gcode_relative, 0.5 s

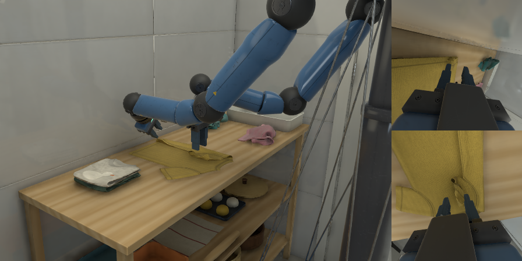R 457 135 64, 5 -6 -100, 17 -98 7, 36. L 681 156 62, 30 -67 -67, 12 -67 73, 28. Base. Camera -431 1030 526, 68 -67 -31, -70 -72 2

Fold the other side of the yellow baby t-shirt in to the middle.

T1 G91 G1 X2.3 Y-1.9 Z16.1 A3.8 B-1.2 C0.0 S35.5
T2 G91 G1 X-10.8 Y22.5 Z19.5 A9.3 B1.9 C-0.3 S28.2
